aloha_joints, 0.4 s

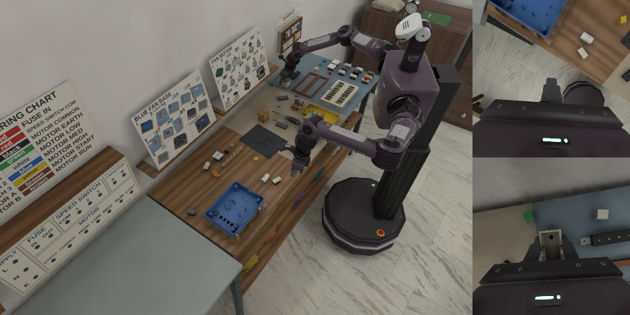R joints 85 56 -116 54 -46 3 130, 595 -560 45, 29 -19 -94, -56 -83 -1, 40. L joints 123 64 -121 101 -79 3 120, 512 373 237, 20 7 -98, -7 -99 -8, 0. Torso joints 760. Base. Camera 562 1321 1440, 14 -64 -76, -99 -14 -6
[2.139, 1.124, -2.113, 1.763, -1.373, 0.059, 2.088, 0.00, 1.475, 0.969, -2.025, 0.939, -0.811, 0.045, 2.260, 0.36, 0.760, 0.000, 0.000, 0.000]

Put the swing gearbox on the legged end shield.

[2.139, 1.125, -2.113, 1.764, -1.373, 0.059, 2.088, 0.00, 1.491, 0.978, -2.021, 0.952, -0.829, 0.040, 2.256, 0.27, 0.760, 0.000, 0.000, 0.000]
